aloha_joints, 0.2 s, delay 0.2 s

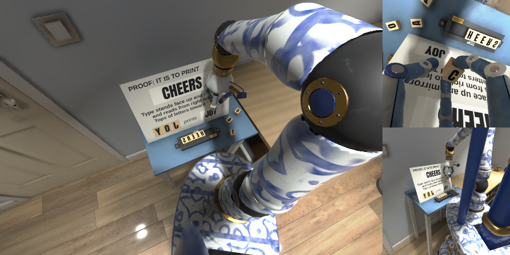R joints -19 2 -1 119 1 60 -91, 380 109 992, -3 1 -100, -31 95 2, 31, tips 0 -21 145, 22 11 146, -21 11 146. Torso joints 489. Base. Head 7 63. Camera 3 158 1493, 45 5 -89, 11 -99 0
[-0.339, 0.043, -0.023, 2.085, 0.019, 1.041, -1.584, 0.22, 0.000, -0.021, 0.145, 0.022, 0.011, 0.146, -0.021, 0.011, 0.146, 0.489, 0.000, 0.000, 0.000, 0.115, 1.096]

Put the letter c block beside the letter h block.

[-0.339, 0.065, -0.006, 2.445, 0.000, 0.545, -1.711, 0.19, 0.000, -0.021, 0.145, 0.019, 0.011, 0.145, -0.019, 0.012, 0.146, 0.489, 0.000, 0.000, 0.000, 0.113, 1.095]
